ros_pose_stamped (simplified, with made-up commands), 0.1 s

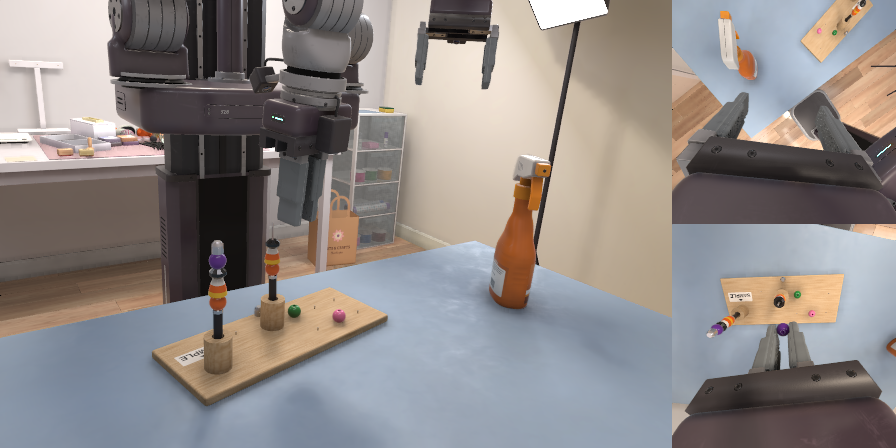R 489 -146 169, -9 -3 -100, -34 94 1, 17. L 372 198 324, 28 -29 -92, -72 -69 0, 94. Base. Camera 971 -428 330, -78 55 -30, 56 83 6
right_pose: {position: {x: 0.4895, y: -0.1456, z: 0.1695}, orientation: {x: 0.174, y: -0.984, z: 0.004, w: 0.049}}
right_gripper: {position: 0.0166}
left_pose: {position: {x: 0.3725, y: 0.1984, z: 0.3239}, orientation: {x: 0.901, y: -0.383, z: 0.189, w: 0.079}}
left_gripper: {position: 0.0940}
base: {forward: 0.0000, left: 0.0000, turn_left: 0.000}

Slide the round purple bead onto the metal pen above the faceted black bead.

right_pose: {position: {x: 0.4877, y: -0.1467, z: 0.1696}, orientation: {x: 0.174, y: -0.984, z: 0.004, w: 0.048}}
right_gripper: {position: 0.0127}
left_pose: {position: {x: 0.3720, y: 0.1985, z: 0.3240}, orientation: {x: 0.901, y: -0.383, z: 0.190, w: 0.078}}
